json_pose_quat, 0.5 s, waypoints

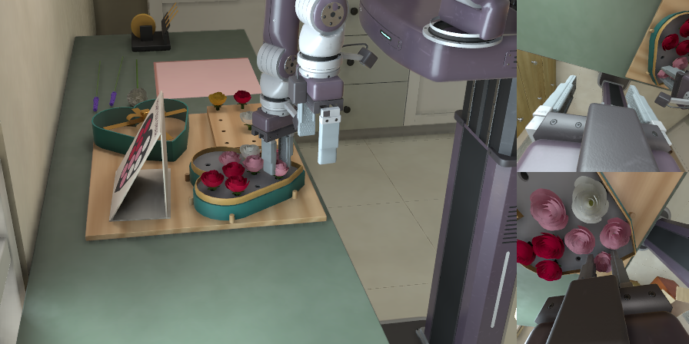R 336 22 77, -1 0 -100, -87 -50 1, 30. L 317 251 240, -1 0 -100, 10 -100 0, 94. Base. Camera 586 1282 769, -14 -86 -48, -99 16 1
{"right": {"position": [0.336, 0.022, 0.077], "rotation": [0.003, 0.865, -0.502, -0.003], "gripper": 0.030}, "left": {"position": [0.317, 0.251, 0.240], "rotation": [0.001, 0.999, 0.049, -0.006], "gripper": 0.094}, "base": [0.000, 0.000, 0.000]}

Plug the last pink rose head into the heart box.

{"right": {"position": [0.336, 0.022, 0.074], "rotation": [0.004, 0.865, -0.502, 0.000], "gripper": 0.043}, "left": {"position": [0.317, 0.250, 0.240]}}
